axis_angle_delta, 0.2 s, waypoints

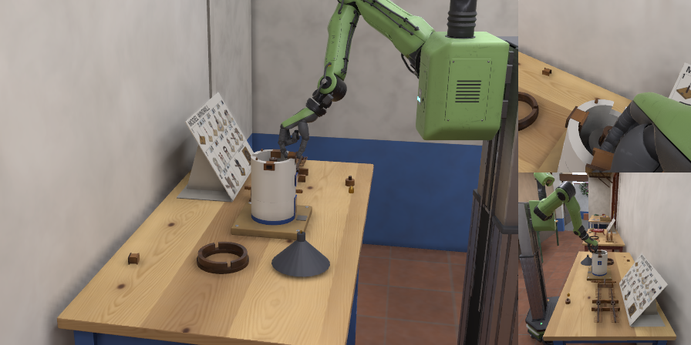R 435 -247 1025, 3 26 -97, 98 -18 -1, 10, tips 15 29 124, 15 65 125, 7 45 63, -10 43 56. Base. Camera 486 1646 1643, 2 -94 -34, -100 -2 0

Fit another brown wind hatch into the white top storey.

position: 0.0 0.0 -0.7; rotation: 0.80 -0.55 -0.23 0.1; gripper: 0.0; thumb: 0.1 0.9 -0.2; index: 0.1 -0.9 -0.2; middle: 0.0 0.0 0.0; ring: 0.0 0.0 0.0
base: 0.0 0.0 0.0
